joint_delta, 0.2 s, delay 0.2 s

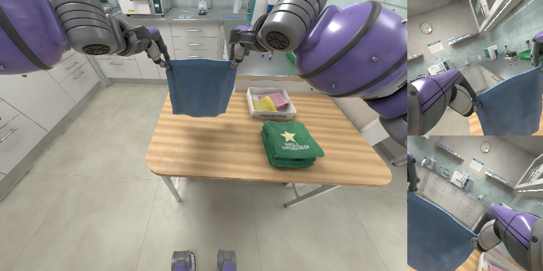R joints 102 41 -62 112 39 -76 61, 608 -91 1114, 36 13 -93, 93 8 37, 0, tips 14 40 123, 16 56 125, 7 45 63, -10 43 56. L joints 139 51 -111 113 49 -43 84, 607 115 1113, 34 -29 -89, -93 6 -37, 0, tips 15 -40 123, 16 -56 124, 6 -45 63, -10 -43 56. Torso joints 434. Base. Head 0 52. Camera 164 0 1310, 62 0 -79, 0 -100 0

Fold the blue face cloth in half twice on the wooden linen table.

R500499500496500503498500t503514495i503482493m500500500r500500500 L498498500497497502501500t502486494i502514495m500500500r500500500 B512500501
